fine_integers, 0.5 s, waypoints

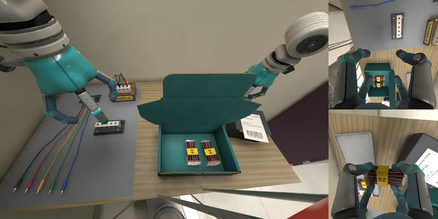R 359 -412 129, 19 2 -98, -61 78 -10, 53, tips 0 -35 123, 32 0 122, 0 32 122, -36 0 123. L 338 84 243, 0 1 -100, 88 47 1, 73, tips 0 43 123, 43 0 124, 0 -43 124, -44 0 123. Base. Head -17 53. Camera 147 -22 438, 57 -18 -80, -30 -95 0
35913,-41245,12889,-9757,27936,-703,5330,0,-3514,12267,3156,0,12199,0,3156,12225,-3616,0,12272,33828,8422,24329,-16195,-26846,-187,7323,0,4346,12340,4321,0,12350,0,-4317,12351,-4361,0,12296,0,0,0,-3014,9289

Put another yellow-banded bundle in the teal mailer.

23263,-42572,12302,-9204,28196,-722,3850,0,-2250,11904,1858,-200,11798,-200,1741,11811,-1614,-200,11670,33816,8436,24340,-16198,-26853,-193,7348,0,4332,12332,4351,0,12353,0,-4350,12353,-4358,0,12325,1,-1,0,-3014,9280
